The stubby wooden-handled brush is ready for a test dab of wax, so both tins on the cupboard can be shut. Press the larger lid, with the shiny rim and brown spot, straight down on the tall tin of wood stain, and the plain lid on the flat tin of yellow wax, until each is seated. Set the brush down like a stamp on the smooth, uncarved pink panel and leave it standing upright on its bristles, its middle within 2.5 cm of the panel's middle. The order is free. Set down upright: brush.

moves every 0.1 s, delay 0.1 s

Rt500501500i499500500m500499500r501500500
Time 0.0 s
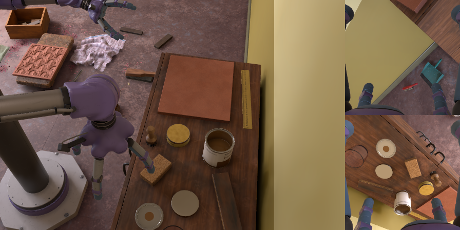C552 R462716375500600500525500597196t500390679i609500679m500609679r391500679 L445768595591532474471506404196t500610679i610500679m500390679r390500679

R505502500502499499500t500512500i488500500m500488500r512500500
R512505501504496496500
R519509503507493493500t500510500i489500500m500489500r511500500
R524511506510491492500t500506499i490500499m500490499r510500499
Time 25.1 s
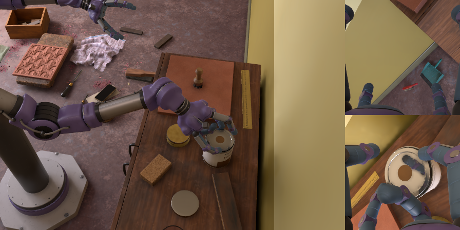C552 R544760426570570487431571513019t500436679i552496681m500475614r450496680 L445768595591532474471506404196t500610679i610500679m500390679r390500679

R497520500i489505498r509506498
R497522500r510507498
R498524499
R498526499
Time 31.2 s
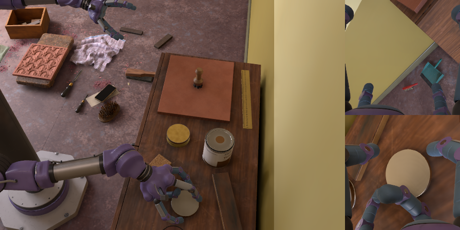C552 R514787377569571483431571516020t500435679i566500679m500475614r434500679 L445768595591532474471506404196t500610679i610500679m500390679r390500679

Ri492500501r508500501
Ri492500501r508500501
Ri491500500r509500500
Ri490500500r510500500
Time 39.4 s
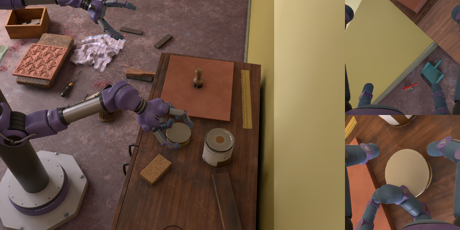C552 R508779447571571496429571504020t500435679i567500679m500475614r433500680 L445768595591532474471506404196t500610679i610500679m500390679r390500679

R485465501
R480466501
R477472502
R479479501
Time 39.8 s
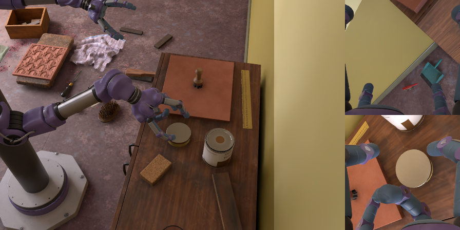C552 R502765447571570496430571504020t500435679i567500679m500475614r433500680 L445768595591532474471506404196t500610679i610500679m500390679r390500679

R484485501
R492492500
hold
hold
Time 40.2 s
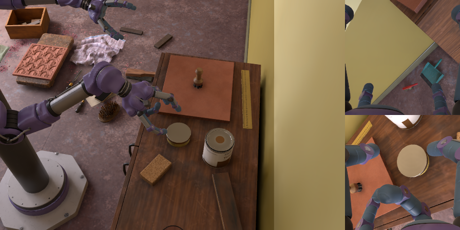C552 R496758447571570496430571504020t500435679i567500679m500475614r433500680 L445768595591532474471506404196t500610679i610500679m500390679r390500679

hold
hold
hold
hold
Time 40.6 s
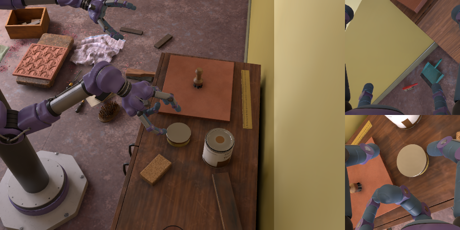C552 R495758447571571496429571504020t500435679i567500679m500475614r433500680 L445768595591532474471506404196t500610679i610500679m500390679r390500679

hold
hold
hold
hold
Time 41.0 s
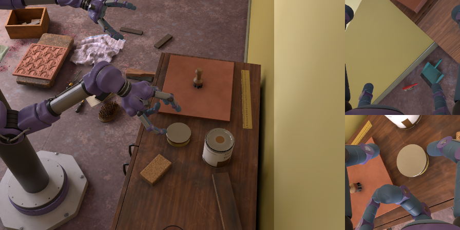C552 R496758447571571496429571504020t500435679i567500679m500475614r433500680 L445768595591532474471506404196t500610679i610500679m500390679r390500679

done
